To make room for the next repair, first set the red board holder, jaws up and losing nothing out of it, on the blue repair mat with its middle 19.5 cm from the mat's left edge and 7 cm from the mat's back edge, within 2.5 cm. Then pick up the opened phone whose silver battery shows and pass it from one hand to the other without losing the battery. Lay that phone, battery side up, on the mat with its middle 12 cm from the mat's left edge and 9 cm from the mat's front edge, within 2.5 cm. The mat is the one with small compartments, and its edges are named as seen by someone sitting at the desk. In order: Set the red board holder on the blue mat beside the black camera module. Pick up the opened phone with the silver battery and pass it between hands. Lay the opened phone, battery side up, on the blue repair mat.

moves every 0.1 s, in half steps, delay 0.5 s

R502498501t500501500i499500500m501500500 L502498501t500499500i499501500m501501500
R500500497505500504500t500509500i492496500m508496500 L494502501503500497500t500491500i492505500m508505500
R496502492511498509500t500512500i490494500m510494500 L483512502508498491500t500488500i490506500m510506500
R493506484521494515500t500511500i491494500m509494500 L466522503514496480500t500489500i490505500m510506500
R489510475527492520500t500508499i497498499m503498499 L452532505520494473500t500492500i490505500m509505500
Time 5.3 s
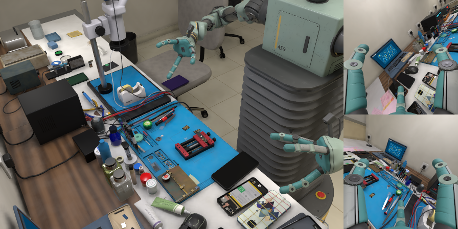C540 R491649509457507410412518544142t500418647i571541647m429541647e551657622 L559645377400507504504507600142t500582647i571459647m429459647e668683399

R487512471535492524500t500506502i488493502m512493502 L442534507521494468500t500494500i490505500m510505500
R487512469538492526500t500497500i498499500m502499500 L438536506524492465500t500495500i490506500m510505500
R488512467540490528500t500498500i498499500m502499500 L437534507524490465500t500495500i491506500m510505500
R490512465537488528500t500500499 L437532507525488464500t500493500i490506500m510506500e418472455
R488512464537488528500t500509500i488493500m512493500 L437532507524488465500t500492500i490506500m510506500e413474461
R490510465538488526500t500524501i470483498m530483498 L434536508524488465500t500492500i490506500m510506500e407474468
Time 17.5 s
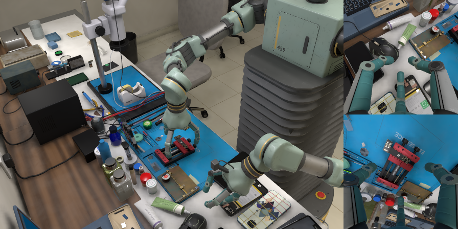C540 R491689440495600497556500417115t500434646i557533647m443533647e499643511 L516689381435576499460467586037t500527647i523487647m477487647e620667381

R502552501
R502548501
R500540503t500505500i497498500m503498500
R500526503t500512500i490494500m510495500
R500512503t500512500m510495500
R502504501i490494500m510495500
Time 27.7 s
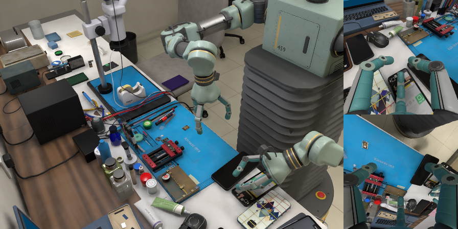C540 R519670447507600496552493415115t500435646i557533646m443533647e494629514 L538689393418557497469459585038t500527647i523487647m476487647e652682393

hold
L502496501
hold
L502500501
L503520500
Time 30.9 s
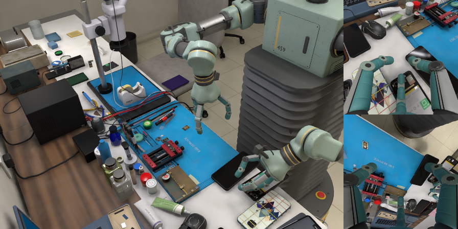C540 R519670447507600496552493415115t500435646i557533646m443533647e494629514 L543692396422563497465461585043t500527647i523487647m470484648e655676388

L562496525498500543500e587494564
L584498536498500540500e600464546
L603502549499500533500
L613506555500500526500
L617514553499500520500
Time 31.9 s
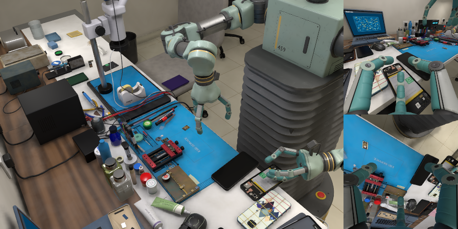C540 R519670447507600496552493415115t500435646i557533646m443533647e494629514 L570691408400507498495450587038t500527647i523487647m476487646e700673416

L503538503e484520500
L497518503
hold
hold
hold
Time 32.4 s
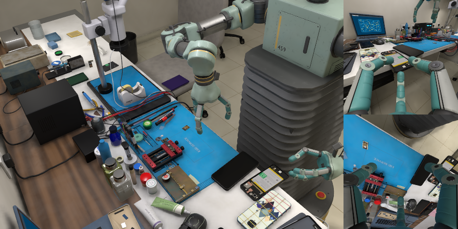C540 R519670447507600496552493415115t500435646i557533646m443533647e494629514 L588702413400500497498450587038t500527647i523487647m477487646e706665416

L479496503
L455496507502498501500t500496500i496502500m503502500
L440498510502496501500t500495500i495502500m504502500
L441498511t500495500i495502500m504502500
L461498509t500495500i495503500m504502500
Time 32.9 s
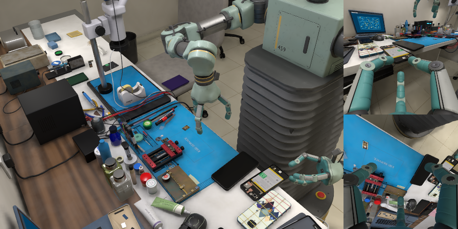C540 R519670447507600496552493415115t500435646i557533646m443533647e494629514 L588706413400500498498450587038t500527647i523487647m477487646e705666416

L479498506t500495500i495503500m504502500
L493498502t500495500i495503500m504502500
Lt500495500i495503500m504502500
L497496500t500495500i495503500m504503500
Lt500495500i495503500m504503500
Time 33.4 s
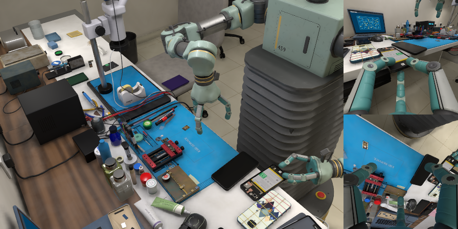C540 R519670447507600496552493415115t500435646i557533646m443533647e494629514 L578706414400500496496450586027t500522647i518489647m481489646e700675419

L496496502t500495500i494503499m504503500
Lt500495500i494503499m505502500
L497498503t500495500i494503499m502501500
Lt500500499i494502500m500500499
Lt500493497i492503496m509506495
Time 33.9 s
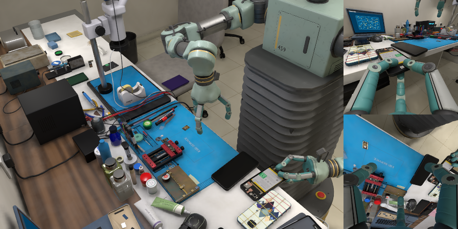C540 R519670447507600496552493415115t500435646i557533646m443533647e494629514 L577706414400500496496450586014t500515647i513493647m486492647e699676419

Lt500481488i477512482m526515482
Lt500475483i471515473m532519474
L502494501499500502500t500477484i471515473
L500474500496500505500t500476484i470515473m531519474
L497450500492500509500
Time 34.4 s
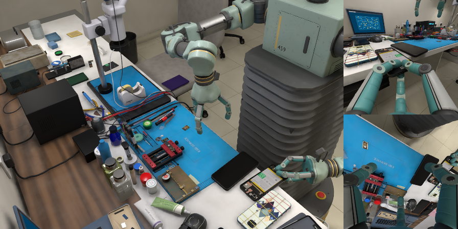C540 R519670447507600496552493415115t500435646i557533646m443533647e494629514 L576706414400500496496450586005t500510647i507497647m488493647e699676419

L489426501491504514500t500478485i472514475m530518476
L481416505490510515500t500476484i471515473m531519474
L467424512493522512500t500474481i468517468m534521469
L452440520496532507500t500471478i465518463m537522464
L441456527499542504500t500470476i464519461m538523462
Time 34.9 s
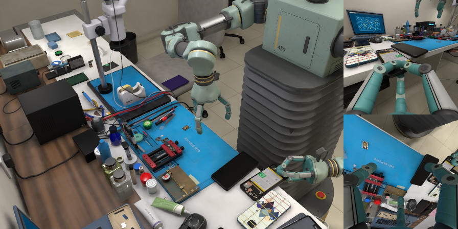C540 R519670447507600496552493415115t500435646i557533646m443533647e494629514 L576704414400498496497450587001t500507645i505499646m490494646e699676419

L435462529499546502500
L435466529499548502500t500470477
L433468530500548500500m537523463
L433474530500548500500
L432478529498548499500
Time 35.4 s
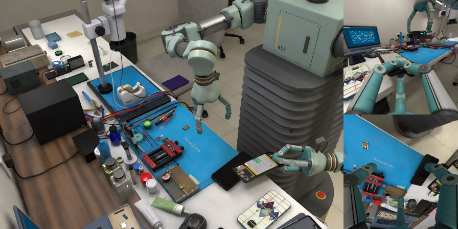C540 R519670447507600496552493415115t500435646i557533646m443533647e494629514 L569689417401490512515454588000t500507645i505499645m490493646e693671405

L432482529497550500500
L429486529497550500500
L429490529498550499500e356468451
L427492528498548499500e349464460
L429490529500546500500e347462472
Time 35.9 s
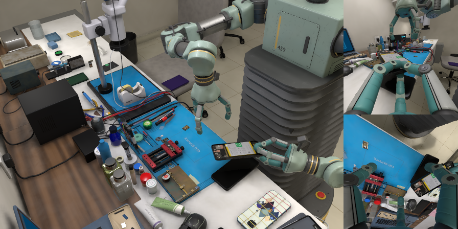C540 R519670447507600496552493415115t500435646i557533646m443533647e494629514 L556684423410490542542454579000t500507645i505499645m490493646e675665386

L432490529499544502500e352468487
L443490525499538502500e375474498
L456492518499528502500e401482504
L475494511500516500500
hold
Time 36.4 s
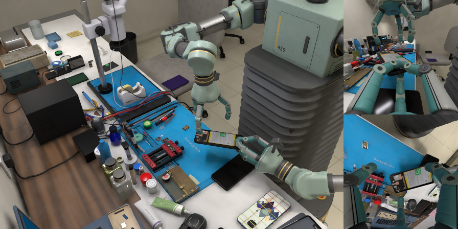C540 R519670447507600496552493415115t500435646i557533646m443533647e494629514 L541683430430491571566455559000t500507645i505499645m490493646e648658374

hold
hold
hold
R502504504498500506500 L500496503
R503512505495500512500
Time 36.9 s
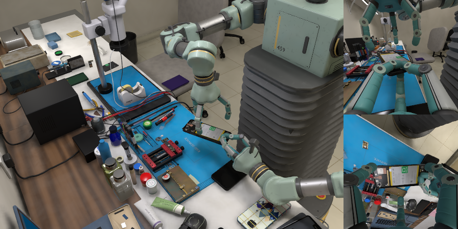C540 R519670447507600496552493415115t500435646i557533646m443533647e494629514 L532682434448491585578455543000t500507645i505499645m490493646e624653373

R506520508493500521500
R507524511494500523500
R505532509495502522500
R502538507496502515500
R500540503498500509500
R497536500t500504500i495497500m503498500
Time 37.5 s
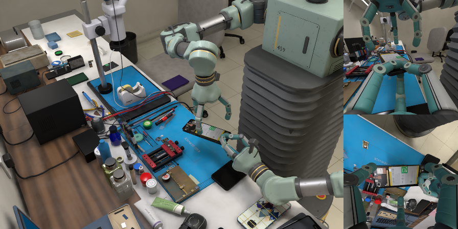C540 R519671447503600495552494415115t500435646i557533646m443533647e494630514 L532682434448491585578455543000t500507645i505499645m490493646e623653373

R500524500t500512500i489493500m510494500
Ri489493500m510494500
R504500501t500509500i489493500m504498500
R504498501i489494500m498501500
R506498499t500505500i489494500
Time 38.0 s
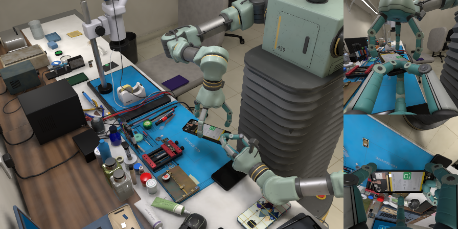C540 R519679448491599491552497415115t500435646i556533646m444533647e495635515 L532682434448491585578455543000t500507645i505499645m490493646e623653373

R504498501t500506500i500501500m499501500
R504498501t500507500
Rt500511500
Rt500511500
Rt500508500
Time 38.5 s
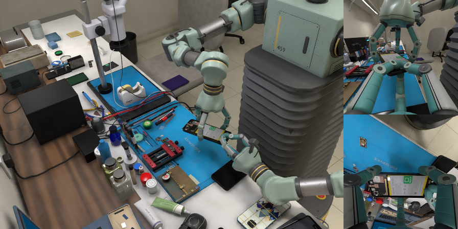C540 R519682447491599492553498415093t500447646i542524646m446530646e496636514 L532682434448491585578455543000t500507645i505499645m490493646e623653373

Rt500502499i491495499m512494501
R502496501t500506498i483490497m522488500
Rt500512497i477486495m529484498
Rt500514497i482491496 Lt500477484i470515473m530519475
Rt500517496i483497496m531482496 Lt500491496i488506493m512507494
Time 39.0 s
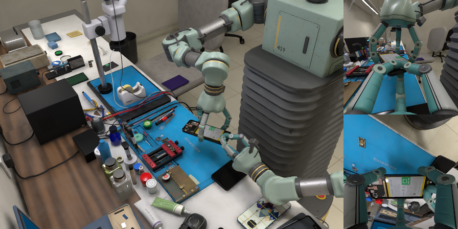C540 R520682447491599492553498415088t500458647i543525646m444532646e496636514 L532682434448491585578455543000t500507645i505499645m490493645e623653373

Ri485502498m528483498 L502498501t500501500i501500500m499500500
Rt500513497i485504498m527482498 L503498500t500502500i502499500m499499500e488490498
Rt500511497i484505497 Lt500503499i503498499m498499499e487486497
L503496500t500503499i503498499m498498499
Ri484505496m527480497 L504498498t500512500i512492500m489495500
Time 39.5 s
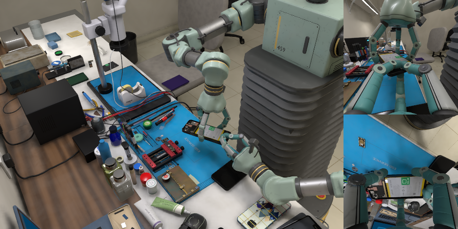C540 R520682447491599492552498415075t500461646i533513645m446531646e496636514 L532682434448491585578455543000t500507645i506499646m490493646e623653373

L514500483t500520501i519487501m479490500e497486495
Ri484505497 L524502465m485492500
L536500447498500499500t500511501m493496501
R502498501500502500500i487492496m532485498e503512500 L548496439494498498500i504497500m501500500
R503506503500508497500 L562486437489494494500t500510500i508495500m495497500
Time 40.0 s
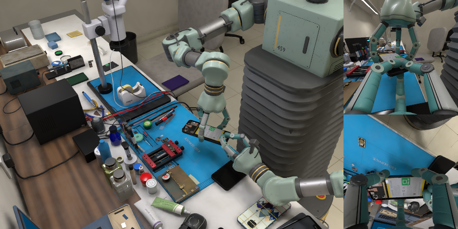C540 R520682447491599492553498415074t500464645i532515645m444532646e496636514 L532682433448490585578455543008t500511645i509497645m487491646e622651372

R504518501501516496500 L576474443485490490500t500515500i513492500m489494500e581432471
R504530501502528494500t500510497i486499496m529482498 L582462448480486486500e598418472
R506540499504536493500i485502496 L584458455479484485500e603414479
R506548499505540491500i485503497m527480498 L570464462482486488500
R505550497505542491500 L553472474485490490500
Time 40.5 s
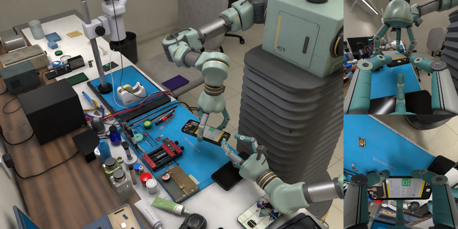C540 R520682447491599492553498415074t500465645i530517645m442530646e496637514 L537682426448491585578455543047t500531646i527485646m472483647e626647370

R505550497505542491500 L530482486
R505550497505540491500 L514490496
R504546498504532493500i485503497m528480498 L504496501m499500500
R503542500502524494500
R503538503500514497500e514536501
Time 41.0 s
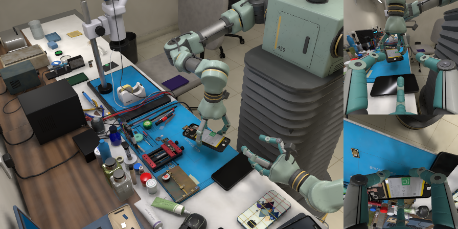C540 R521690446495600496532498405072t500465645i530512644m444532646e498642513 L554676413439508579568455558075t500546646i540477646m461477647e649630365

R503532503e515538504
R502522504i486503496e512528502
hold
R500502503
hold
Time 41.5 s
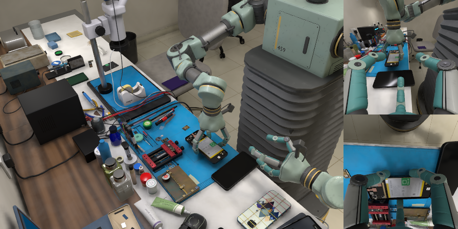C540 R522700445500600500509500400072t500465645i529513645m442530646e500647512 L557675412438512578567455560075t500546646i540477646m461477646e652628365

hold
Ri486504497m529480498
Rt500508498i492499498m522485500
R499502502t500503499i496501499m508495501
R497502500t500499500i501500500m499500500
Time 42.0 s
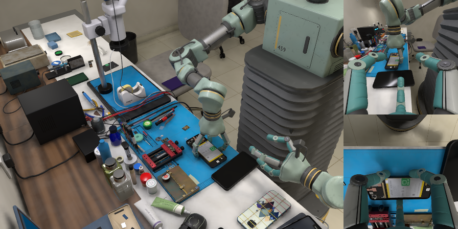C540 R522704446500600499506499400072t500465645i528513645m442530646e501651513 L557675412438511578567456560076t500546646i540477646m460477646e652628365

Rt500498500i502502500m498501500
R496500502t500496500i503502500m498501500
R494500501t500495500i504503500m497502500
Rt500478501i520515501m491507500
Rt500467501i532523501m486512500
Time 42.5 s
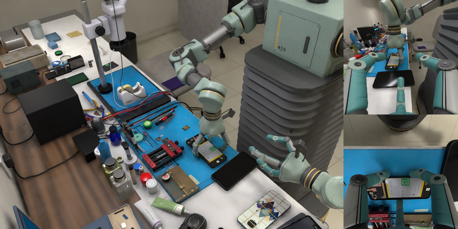C540 R522704445500600499506499400072t500465645i529513645m441530646e501651513 L557675412438511578567455560076t500546646i540477646m460477646e652628365

R499494502t500465499i536526498
R502474504t500475498i533523496m497504501
R502448504t500498500i521515495
R497418513493500502500t500499502i504502500m503498501
R493410528485502506500t500495502i502500503
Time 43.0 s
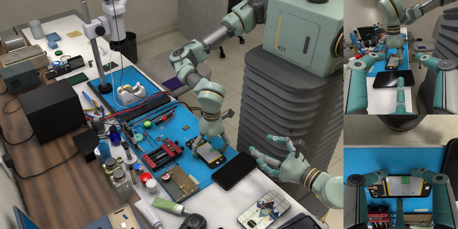C540 R521704445500600499506499400084t500458645i534516645m437533646e501651513 L557675412438511578567455560076t500546646i540477646m460477646e652628365

R486418548472504508500i499498504e466472573
R480430562463506511500t500494500e471498601
R478442570457506511500e477518621
R477446572456506513500e485522628
R478448570456506513500e493524627
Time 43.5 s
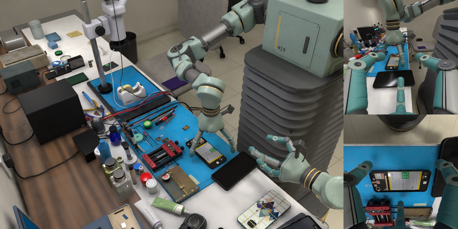C540 R521697445500600499506499400142t500427646i572543643m428541647e499645512 L557675412438511578567455560076t500546646i540477646m460477646e652628365

R478450567459506512500e503526622
R483458556465506510500
R487468544474504510500
R494480526485502506500
hold
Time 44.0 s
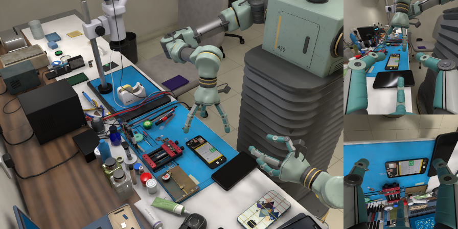C540 R517683456492596474503474404142t500418647i571541646m429541647e493643533 L557675412438512578567455560076t500546646i540477646m460477646e652628365

hold
hold
hold
hold
R500498503
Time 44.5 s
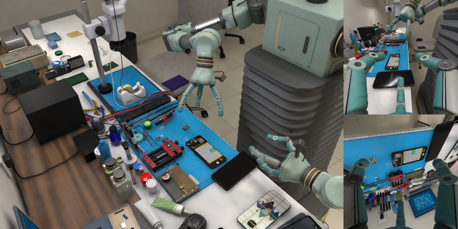C540 R513674466484586452503452412142t500418647i571541647m429541647e494647554 L557675412438512578567455560076t500546646i540477646m460477646e652628365

hold
hold
hold
hold
hold
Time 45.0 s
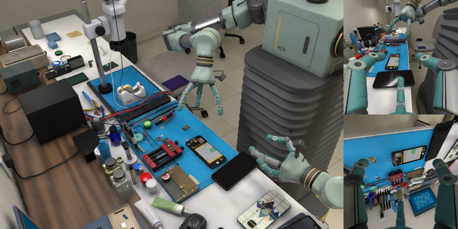C540 R513674467484586452503451413142t500418647i571541647m429541647e494647554 L557675412438511578567455560076t500546646i540477646m460477646e652628365

hold
hold
hold
hold
hold
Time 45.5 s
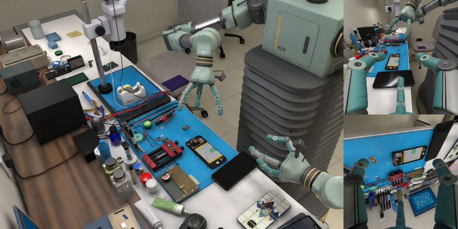C540 R513674467484586452503451413142t500418647i571541647m429541647e494647555 L557675412438511578567455560076t500546646i540477646m460477646e652628365

done
